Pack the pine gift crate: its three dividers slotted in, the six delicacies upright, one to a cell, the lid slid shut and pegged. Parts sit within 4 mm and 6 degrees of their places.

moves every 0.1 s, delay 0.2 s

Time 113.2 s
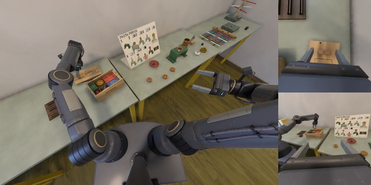C560 R570592327415521549551506586110e573529261 L364645381460587473445500584075e401589319

L500499499
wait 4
L500506499
L501513500501501500500
L501517500
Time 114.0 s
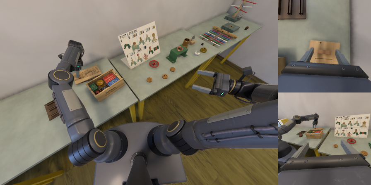C560 R570592327415521549551506586110e573529261 L365645381460587473445500584075e401589319

L500515500
L500510499
L500506499
hold
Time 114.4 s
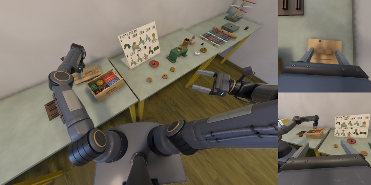C560 R570592327415521549551506586110e573529261 L365652381459588474446500584075e400591319

hold
L500499499500500500460
L500499499500500500460
L501499499500500500460
hold
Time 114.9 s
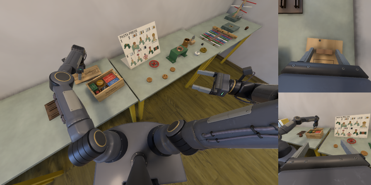C560 R570592327415521549551506586110e573529261 L365653381459588474446500584075e400592319

L500499499500500500460
L500499499500500500490
L500499499500500500490
L500499499500500500490
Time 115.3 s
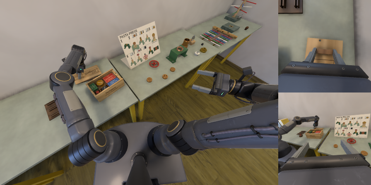C560 R570592327415521549551506586110e573529261 L365653381459588474446500584055e400592319

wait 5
L500492499
L501482499
L505468500500503500500
L512457502500508500500
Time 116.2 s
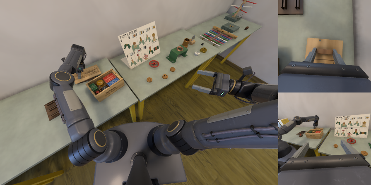C560 R570592327415522549551506586110e573529260 L365651381459587474446500584055e401592319

L523452505501517500500
L533457508500524500500
L539469510500528500500
L541481511500530499500
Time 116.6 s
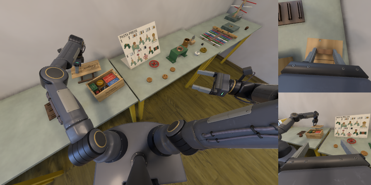C560 R570592327415521549551506586110e573529261 L374632384454587484467500594055e401577315

L542489511500531499500
L543493511500531499500
L543495511500530500500
L544496511500531499500
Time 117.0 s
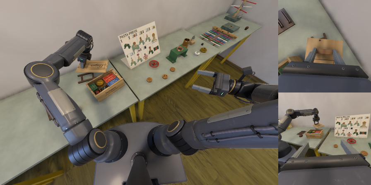C560 R570592327415521549551506586110e573529261 L390626389452587503507500600055e402570311

L544496511500531499500e499497497
L543496510500530499500
L543496510500530500500
L545496510501530500500
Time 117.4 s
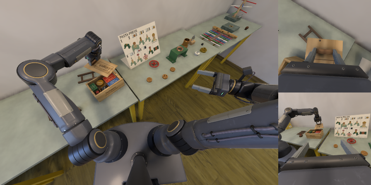C560 R570592327415521549551506586110e573529261 L409625394459588524551500586055e402566308

L545496510501530499500
L545496509500530499500
L545496509500530499500
L544496508500530500500
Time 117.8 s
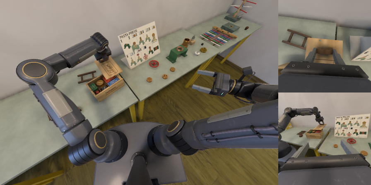C560 R570592327415521549551506586110e573529261 L429623399474588541584500554055e403565309

L546496508500531500500e504512511
L547496508500531500500e505515513
L545496507500530499500
L545496507500530499500
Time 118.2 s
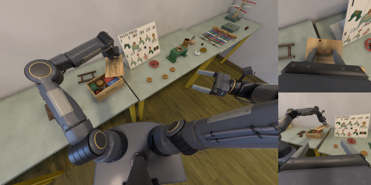C560 R570592327415521549551506586110e573529261 L451622404497588548600500506055e405570314

L545497507500531500500
L546500506500531500500
L546506505500531500500
L544512505501530500500
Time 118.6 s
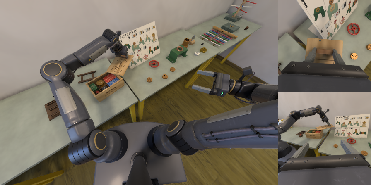C560 R570592327415521549551506586110e573529261 L468621407516588545594500466055e409575319

L536524504501525500500
L527532502500519500500
L515529500500511499500
L505520499500504500500
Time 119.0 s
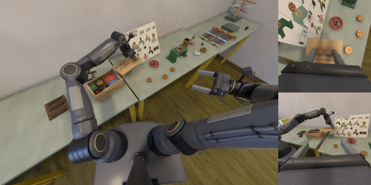C560 R570592327415521549551506586110e572529260 L486629409533588535573500431055e418585327

L499509499
L499502499500500500500
hold
hold
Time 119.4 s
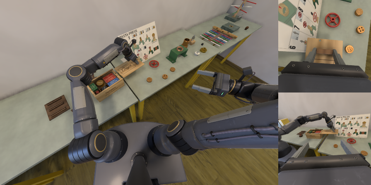C560 R570592327415521549551506586110e573529260 L489637410535588532568500427055e420591329

hold
hold
L499498498
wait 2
L499499499
hold
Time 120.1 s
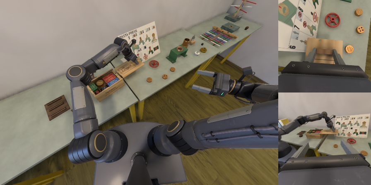C560 R570592327415521549551506586110e573529260 L489637409536588532568500427055e420591329

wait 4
L498500496500501500500
L496500494
L494500493
L493499493
L493499493
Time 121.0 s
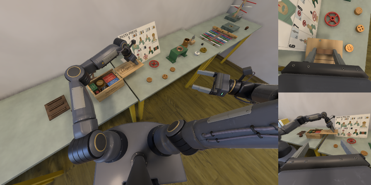C560 R570592327415521549551506586110e573529261 L488637408536588532567500426055e418591328

L493499493
L493499494
L495499495
L497499497
